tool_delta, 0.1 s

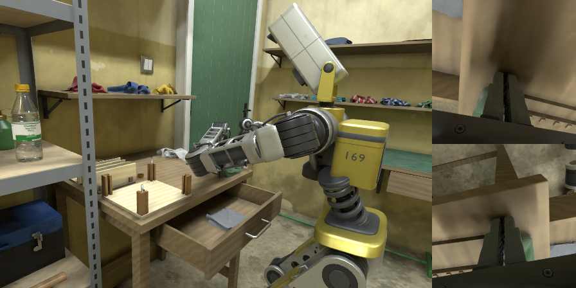R 139 364 1159, -8 99 -12, 81 0 -58, 4. L 43 366 1024, 9 99 11, -81 1 59, 4. Base. Camera 1182, 1 22 98, 100 -6 0

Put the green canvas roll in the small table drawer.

R499501493500500501499 L499500492500500500498 B500500500
